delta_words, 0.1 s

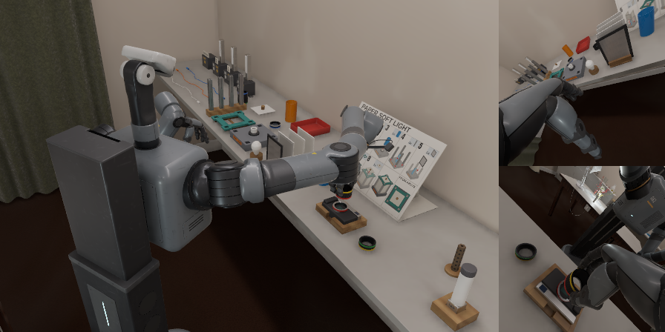R 314 775 1165, -1 100 1, -79 0 -61, 44, tips 17 16 123, 26 76 125, 6 76 125, -14 43 56. L -205 733 1390, 0 100 0, -55 0 -84, 96, tips 17 13 122, 29 -106 123, 6 -107 125, -18 -107 121. Base. Camera 902, 0 51 86, 100 0 0

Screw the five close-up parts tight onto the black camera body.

R left 3 down 6 away 3 ccw 2 close 15t502521496i499488498m500490497r500500500 L up 1 near 1 B500500500
